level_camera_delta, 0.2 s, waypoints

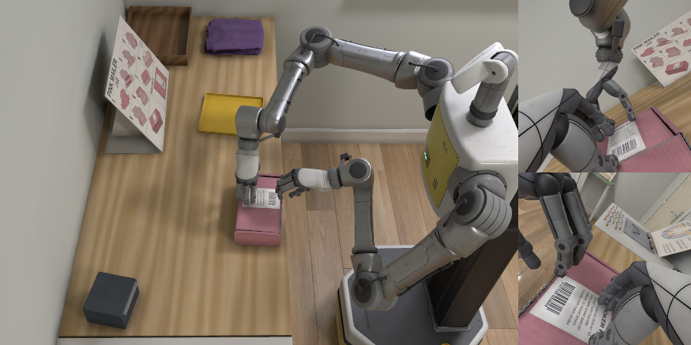R 16 1426 1135, 0 100 1, -9 1 -100, 42, tips 14 21 135, 25 79 137, 7 79 137, -11 75 132. L 124 1402 1120, -54 84 5, 84 54 7, 27, tips 15 -29 134, 24 -71 136, 7 -72 135, -11 -72 131. Base. Camera 2292, 2 76 65, 100 -3 0

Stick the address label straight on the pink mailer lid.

R530499498500500500495t501505499i500497499m500498499r500500500 L510490459499508504499t500500500i500499501m500501500r500500500 B500500500
